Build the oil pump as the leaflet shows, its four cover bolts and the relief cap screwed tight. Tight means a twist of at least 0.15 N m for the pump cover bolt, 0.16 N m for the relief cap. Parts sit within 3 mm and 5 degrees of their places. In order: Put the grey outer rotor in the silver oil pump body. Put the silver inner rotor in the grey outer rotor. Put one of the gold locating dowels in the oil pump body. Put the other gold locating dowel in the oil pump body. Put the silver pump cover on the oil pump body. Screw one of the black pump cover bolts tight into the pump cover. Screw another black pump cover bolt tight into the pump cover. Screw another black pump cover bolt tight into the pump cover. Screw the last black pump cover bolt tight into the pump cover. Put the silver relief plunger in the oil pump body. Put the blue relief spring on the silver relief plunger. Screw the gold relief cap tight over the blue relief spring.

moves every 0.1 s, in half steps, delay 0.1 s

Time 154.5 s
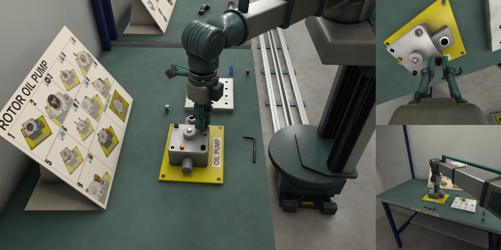C542 R507632396500600500552500585017e525577413

hold
hold
hold
R500500500500508500500
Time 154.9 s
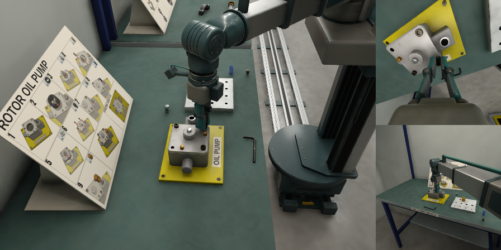C542 R507632396499600500552500585011e525577413

R502500501500546500500
R503500502500592500500
R505500503500626500500
R508500503500642500500
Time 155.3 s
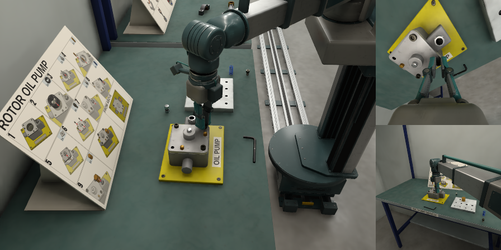C542 R508632396499600500581500559011e526577414

R506500502498646499500
R507500500498648499500
R508500498498646499500
R507500497500646500500
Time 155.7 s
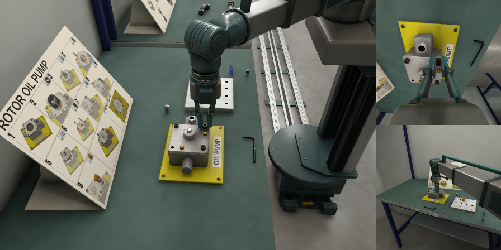C542 R509632396499600500598501479011e527577414

R506500494498646499500
R504500493498640499500
R503500495498602499500
R502500497500556500510
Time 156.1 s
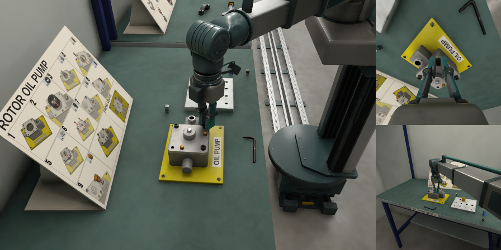C542 R510632396500600500555500417011e528577413

R499500497500520500506
hold
hold
R499500502500492500500
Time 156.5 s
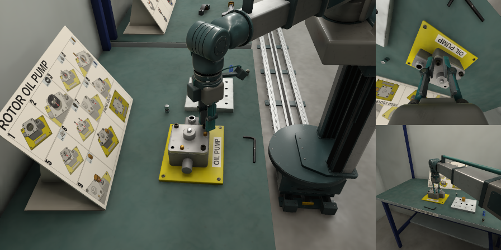C542 R510632395500600500548500412017e528577413

R500500504500454500500
R497500505500408500500
R495500504500372500500
R493500503500358500500
